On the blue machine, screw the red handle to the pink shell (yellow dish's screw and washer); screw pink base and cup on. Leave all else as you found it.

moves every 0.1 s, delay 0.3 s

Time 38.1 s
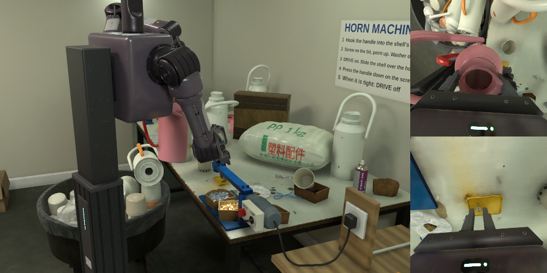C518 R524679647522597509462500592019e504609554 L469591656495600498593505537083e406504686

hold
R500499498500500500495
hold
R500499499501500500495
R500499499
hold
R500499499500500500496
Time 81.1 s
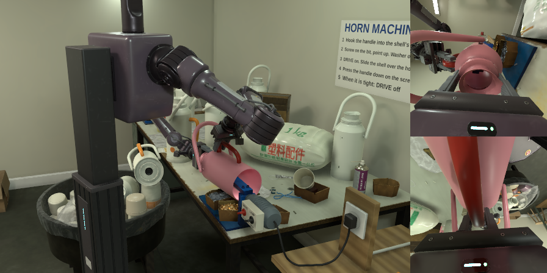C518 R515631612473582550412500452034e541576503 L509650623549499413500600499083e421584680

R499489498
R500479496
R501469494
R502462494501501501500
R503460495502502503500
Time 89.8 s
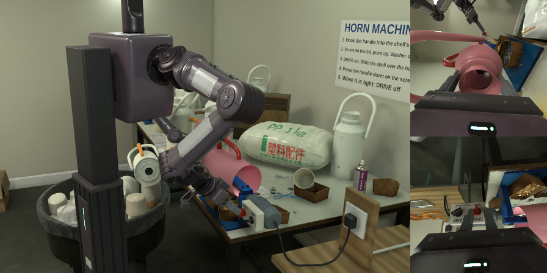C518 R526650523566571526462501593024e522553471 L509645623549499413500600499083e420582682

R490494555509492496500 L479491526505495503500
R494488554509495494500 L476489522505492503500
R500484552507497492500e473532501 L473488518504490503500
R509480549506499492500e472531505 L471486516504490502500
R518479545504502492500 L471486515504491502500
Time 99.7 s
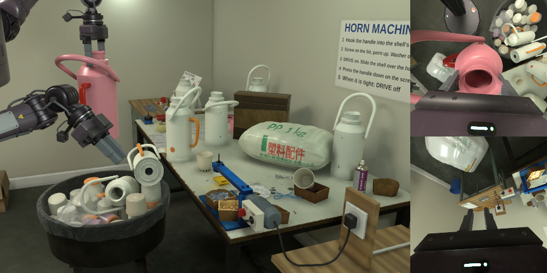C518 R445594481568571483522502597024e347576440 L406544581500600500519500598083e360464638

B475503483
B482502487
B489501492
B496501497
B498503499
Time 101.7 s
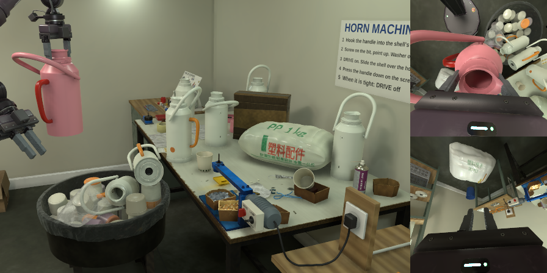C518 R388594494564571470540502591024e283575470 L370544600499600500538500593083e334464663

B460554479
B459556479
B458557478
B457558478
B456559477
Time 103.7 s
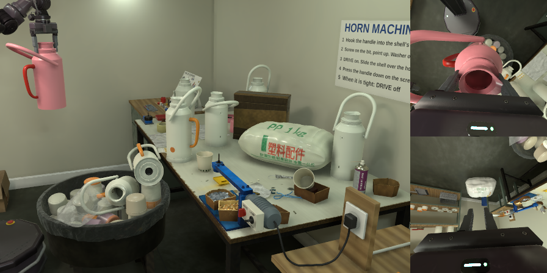C518 R301594599551571451568502574024e193576610 L317544706500600500565500576083e303464776

B475534487
B477530488
B479527489
B482524491
B485520492
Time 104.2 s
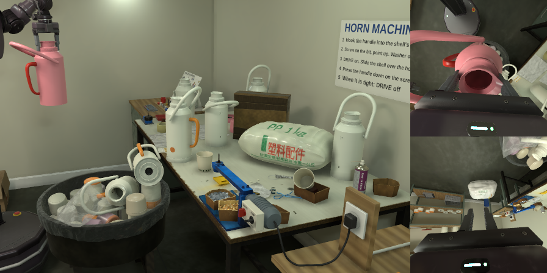C518 R290593620548571448572502570024e182576638 L312544726500600500569500572083e302464797

B488516494
B491512496
B494508497
B497504498
B499503498
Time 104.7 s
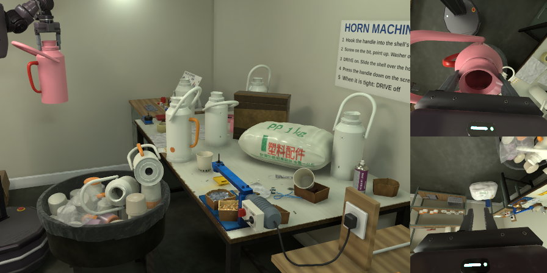C518 R284594632547571447574502567024e177576654 L310544737500600500572500570083e301464809

B501505497
B502511494
B502518491
B502525488
B503530485
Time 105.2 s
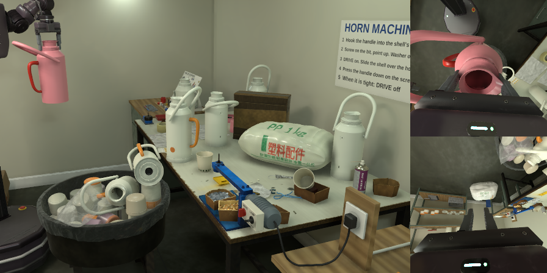C518 R283594633546571447574502567024e176576658 L310544738500600501572500569083e302464812

B504535483
B504540480
B505544477
B506548475
R500499502 B507551474
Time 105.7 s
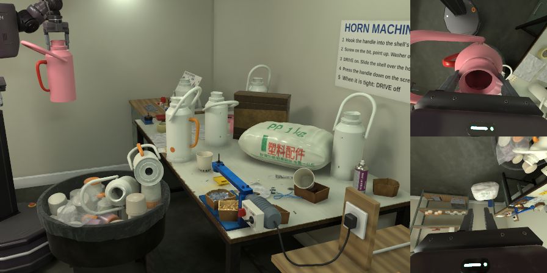C518 R286594642543571444578502563024e180575670 L319544745500600500576500565083e314464819

B507555472
B507558470
B508561469
B508563468
B508564467
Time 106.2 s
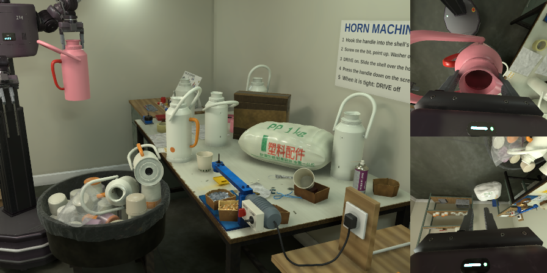C518 R292594656537571440584501554024e189576695 L335544755500600501582500557083e337464829

B508565466
B509565467
B509565467
B508564467
B508563468
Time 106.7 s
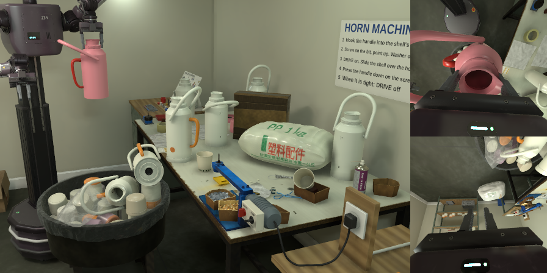C518 R302594674530571436590502543024e204576725 L357544767500600500589500546083e367464839

B508561469
B508558470
B507555471
B506552473
B505548475
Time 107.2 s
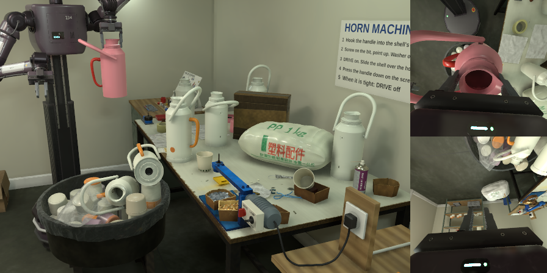C518 R315594689521571433595502532024e224576752 L380545775500600500594500535083e399464845

B505544478
B505540480
B504535482
B503529485
B503523488
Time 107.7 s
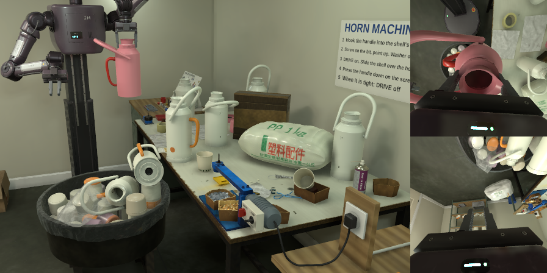C518 R325594700515571431597502523024e241576772 L399545779500600500597500526083e425464847

B502518491
B501513493
B501507496
hold
hold
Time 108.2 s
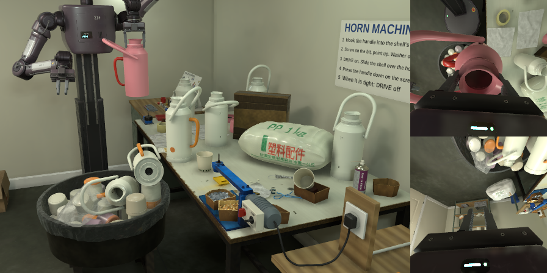C518 R331594705511571430598502518024e251576782 L408545780500600500598500521083e439464847

hold
hold
hold
hold
B501501500
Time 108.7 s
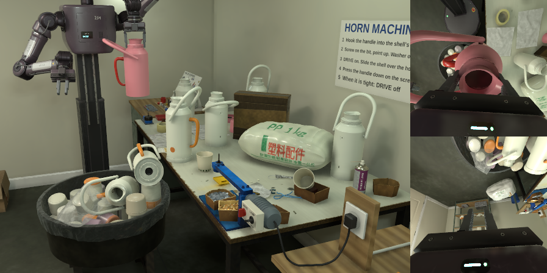C518 R330594705511571430598502518024e253576783 L408544780500600501598500521083e441464847

B505508499
B513521497
B521532495
B524537494
B522534495
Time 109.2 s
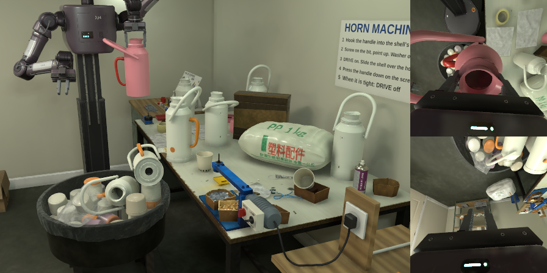C518 R332594705511571430598501517024e254576783 L409544780500600500598500520083e442464847

B515524496
hold
hold
hold
hold
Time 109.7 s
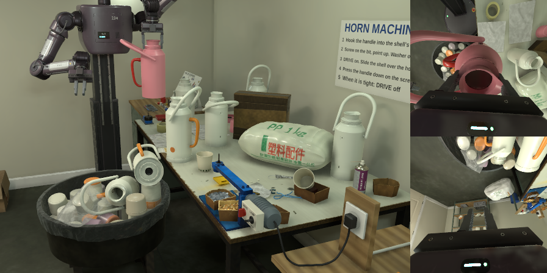C518 R353594703509571430599503516024e273576783 L433546776498600501598501519083e462464843

hold
hold
hold
hold
hold
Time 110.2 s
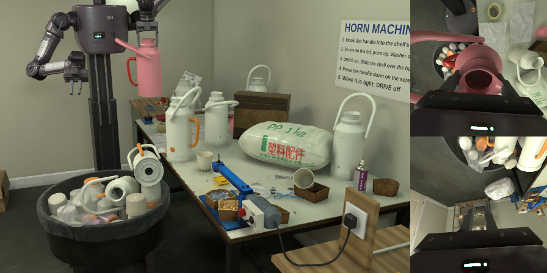C518 R347594703510571430599501516024e272576783 L426544777500600500598500519083e462464843

hold
L500503502499499502500
L508510503497498504500
L518520506495496508500
L524526509493494511500
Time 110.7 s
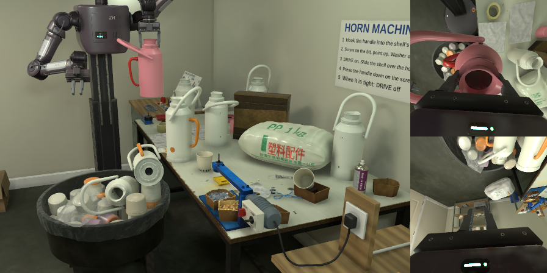C518 R349594704510571430599502516024e272575783 L428544777500600500598500519083e462464843

L528530514493492512500
L529531517493491512500
L529531518493491512500
L529529520494491512500e506557545
L530527523496490511500e499554541
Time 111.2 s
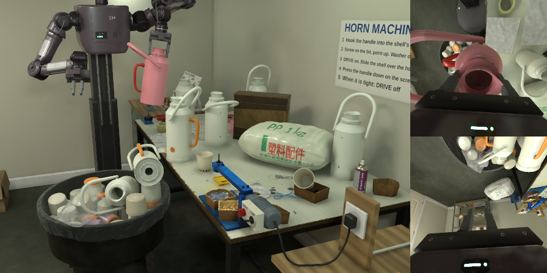C518 R349594703510571430599502516024e272576783 L440558781483598488594520528083e473480858

L531524525498490509500e493542537
L532521528499490508500e489532532
L532519530500490508500e488523529
L532516532501491507500e489513523
L532514534502491505500e489505520
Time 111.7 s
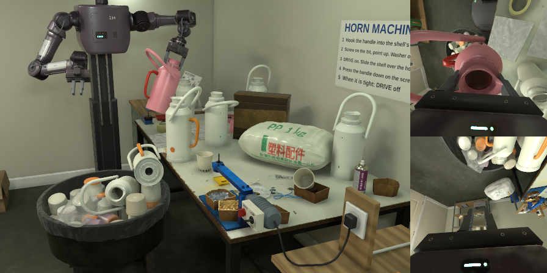C518 R349594704510571430599502516024e273576783 L457574793467591475581541542083e475509882

L532511534503492504500e490499515
L532510535503493503500e494495511
L533508536504493503500e495491507
L533507538505493502500e498490504
L531505537505494501500e499487502
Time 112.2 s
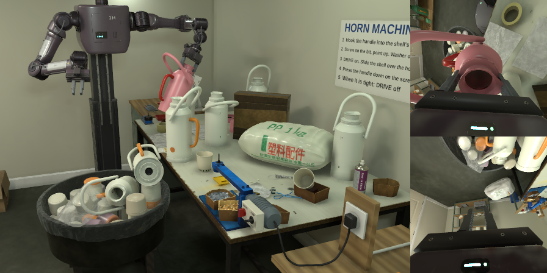C518 R349593704510571430599502516024e273576783 L476583811462588472568547556083e469516895

L530504536505495500500e500484498
L531503537505495500500e502483495
L531503539505495499500e503484492
L531503540506496498500e504485492
L531502540506496498500e505487490
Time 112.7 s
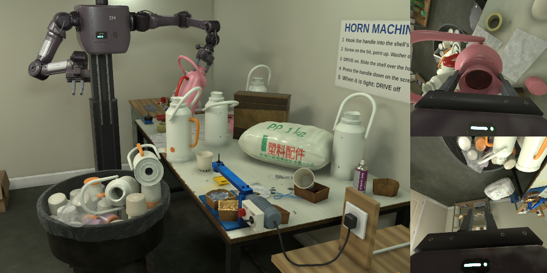C518 R349594704510571430599502516024e273576783 L495587832463590476560543567083e467509898

L531502542506496497500e506491488
L530502542506497497500e507493486
L530502542506497496500e507498487
L528502542505496496500e507501487
L526501541505496495500e507502487
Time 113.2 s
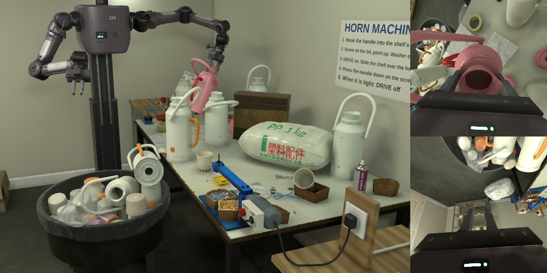C518 R349594704510571430599502516024e273576783 L513588854468593483556533576083e469501893

L523502539505497495500e506502488
L522502539505497494500e506497486
L523501543505496494500e505495487
L523501545505496493500e504499491
L522502546505496492500
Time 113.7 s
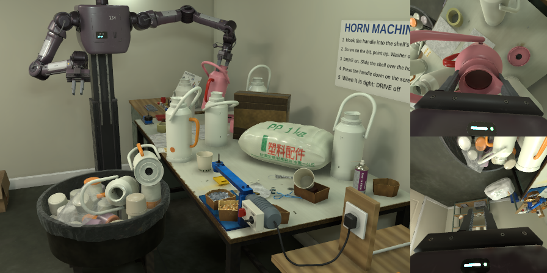C518 R349594704510571430599502516024e273576784 L529590875478597490553521582083e473500887

L521502546505496491500
L518502544504495491500
L513502536503496492500
L507501525502497494500
L502499514501498497500
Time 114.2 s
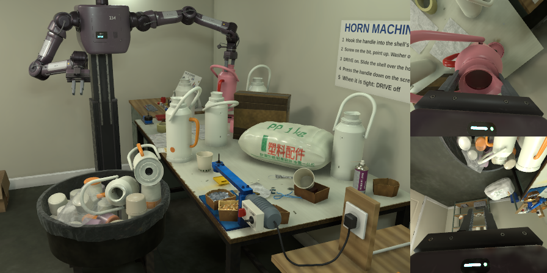C518 R349594704510571430599502516024e273576783 L543592900493600498549505587083e474502883

hold
hold
hold
L497498500
hold
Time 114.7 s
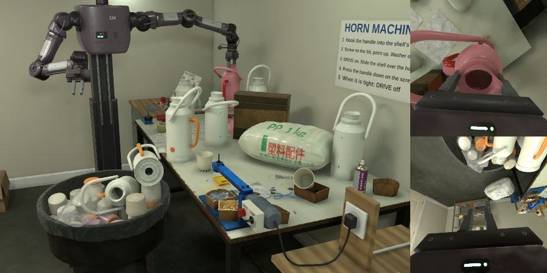C518 R349594704510571430599502516024e273576784 L547593909500600500545500589083e474507884

hold
L496499501500498500500
L496501503500496499500
L496503506500492499500
L496505508499488499500
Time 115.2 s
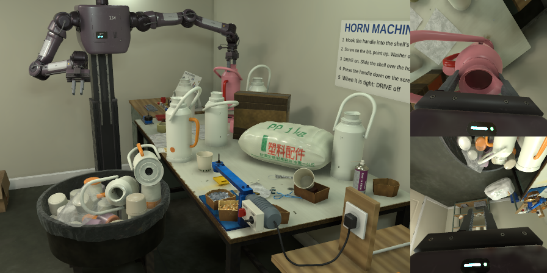C518 R349594704510571430599502516024e273576784 L548593909500600500545500589083e474507884

L495507509500485500500
L495508510500484500500
L496508511500484499500
L496508511500483499500
L495508511500483499500
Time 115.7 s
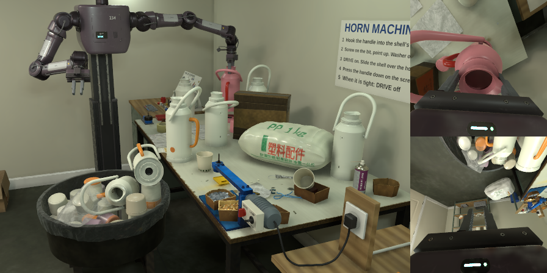C518 R349593704510571430599502516024e273576784 L547597913501600500525499597083e474510885

L496507511500485499500
L496508508499488499500
L496508506500491499500
L497510503500495499500
L497511501500498500500
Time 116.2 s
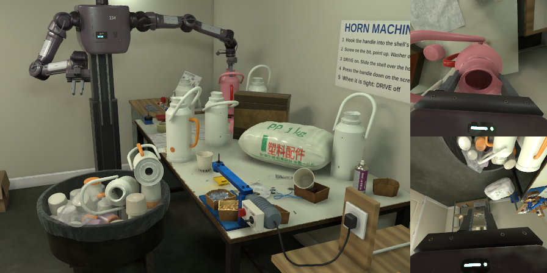C518 R349593704510571430599502516024e273576784 L546603919502600501495499600083e474514886

L496511500
L497508500
L497504501
hold
hold
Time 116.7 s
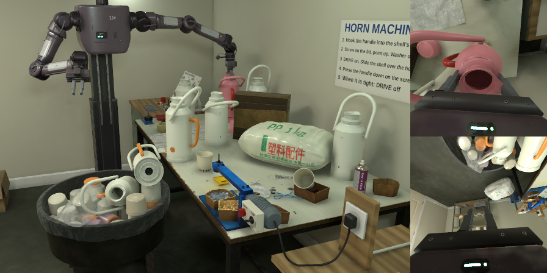C518 R349594704510571430599502516024e273576784 L546609920502600501488499599083e473516887

hold
hold
L497498499499500499500
L498498498
L498498499499499500500
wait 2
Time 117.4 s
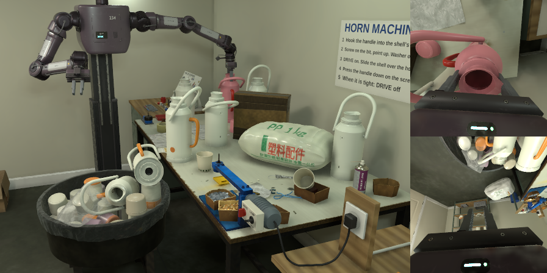C518 R349594704510571430599502516024e273576784 L546610920503600501488500599083e473516887

hold
hold
hold
L497499500
L497500500
L497500500
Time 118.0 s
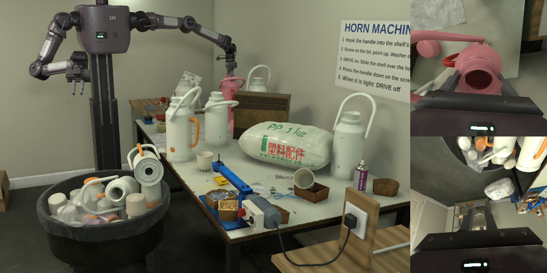C518 R349593704510571430599502516024e273576784 L547611920503600500487500599083e473516887

L497500500500501499500
L497500500500506499500
L497501500500512500500
L497501501500518500500
L497501501500522500500
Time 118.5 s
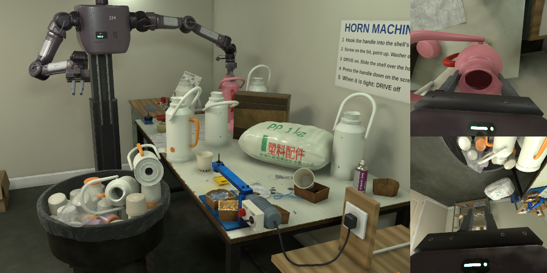C518 R349594704510571430599502516024e273576784 L546611920503600500489501599083e473516887

L497501500500526500500
L496501500500531500500
L496501500500539500500
L495501500499544500500
L495501501499546500500
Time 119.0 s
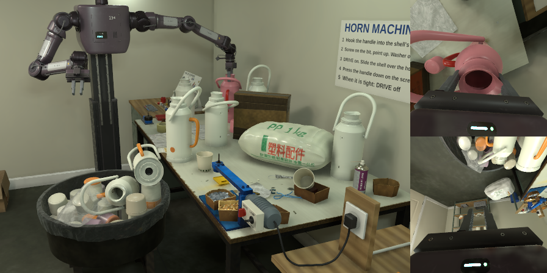C518 R349594704510571430599502516024e273576783 L546611920502600499529501596083e473516888

L495501501500546500500
L496501501500546500500
L496500501500546500500
L498500497499546499500
L508498477494546495500
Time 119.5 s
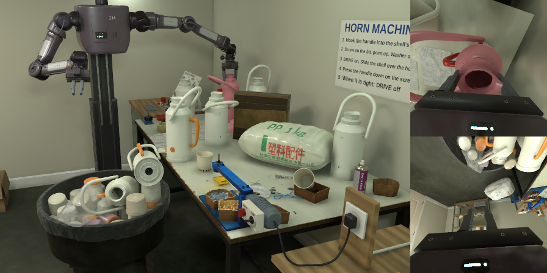C518 R349594704510571430599502516024e273576783 L546611920501600497590501543083e473516888

L500499492497543498500
L492501514503526500500
L489502518504509502500
hold
hold
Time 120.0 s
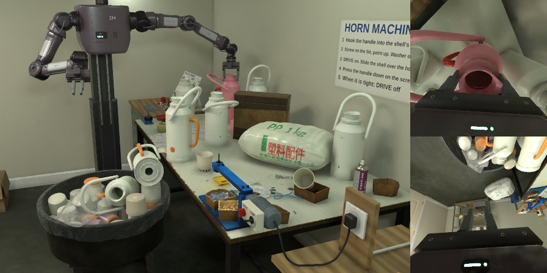C518 R349594704510571430599502516024e273576783 L546611917499600495593499464083e473514887

hold
L496500501
L497498501501499500500
L497496501501499499500
Re501500499 L493496498501500499500
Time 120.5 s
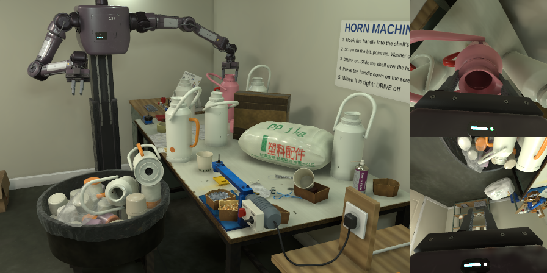C518 R349594704510571430599502516024e273577782 L545611920498600497592500460083e473516888

L487496495
L478496492500499500500
L475497490
L477497490
L477497490
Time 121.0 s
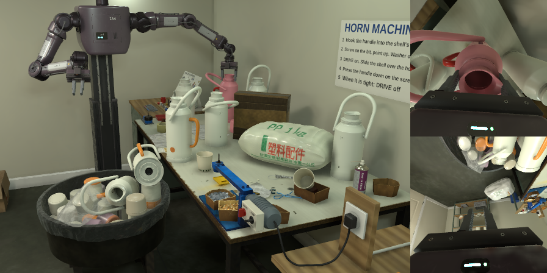C518 R349594704510571430599502516024e273577782 L543611919500600498592499460083e473510887

L481497492
L486497494
L492500497
L496502499
hold
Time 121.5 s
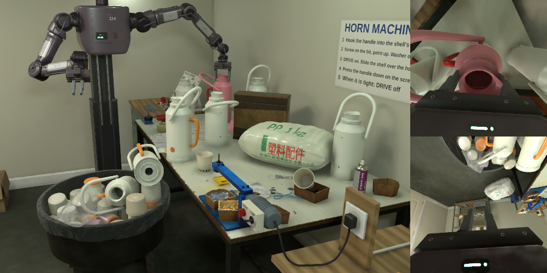C518 R349594704510571430599502516024e273577782 L532611913500600498592500461083e474496882

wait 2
L498502500
L498504500500502500500
L498505500500510500500
L498506500501521500500
L497506501501533500500
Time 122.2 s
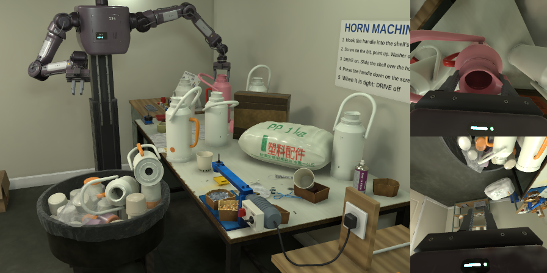C518 R349594704510571430599502516024e273577782 L531611913499600498592500460083e474495881

L496506502500542500500
L496506502500546500500
L496506502500546500500
L496506502500546501500
R500499501 L496505502500546501500
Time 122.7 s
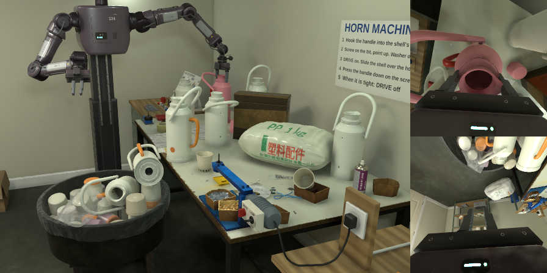C518 R349594703510571430599502516024e273577782 L531612912499600499557500418083e475497879

L496505502500547501500
L496506502500547501500
L496505503500546501500
L496505503500546501500
L496505503500546501500
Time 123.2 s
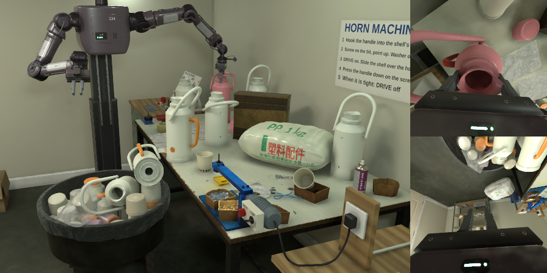C518 R349594704510571430599502516024e273576781 L531612912499600500472500404083e477500875

L496505503500546501500
L496505503500547501500
L496504503500547500500
L497504503500547500500
L498505503501546500500
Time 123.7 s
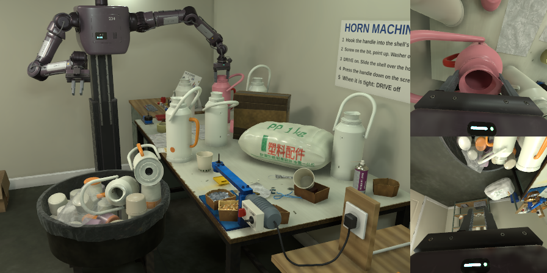C518 R349594703510571430599502516024e273576781 L531612912500600501409500459083e478503872

L498504503501546500500
L498504504500546500500
L498505504500544500500
L499505503500537500500
L500504502500526500500
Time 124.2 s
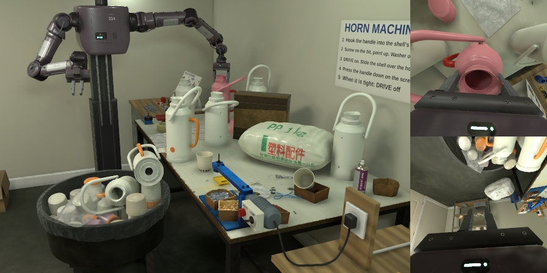C518 R349594703510571430599502516024e273576781 L531612912501600501411500545083e479506869

L500504502500514500500
hold
hold
L499504502500500500516
L499503502
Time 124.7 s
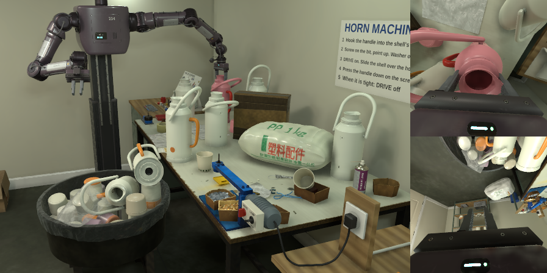C518 R349594704510571430599502516024e273576781 L530612913501600501443500582083e479506869

L499501502
L499500501500493500500
L499497501500483500500
L498497500500472499500
L497498500500461500500
L498498500500455500500
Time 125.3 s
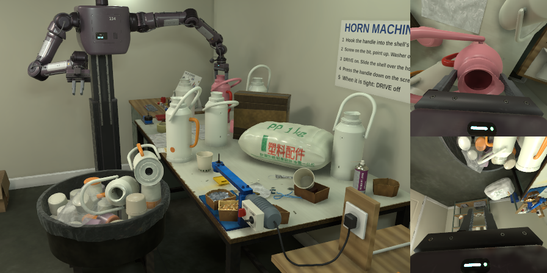C518 R350593704510571430599502516024e273576781 L531613913501600501440500580099e479506869

L499499500500453500500
L499500501500453500500
L499499501500453500500
L498498500500453500500
L498499500500453499500
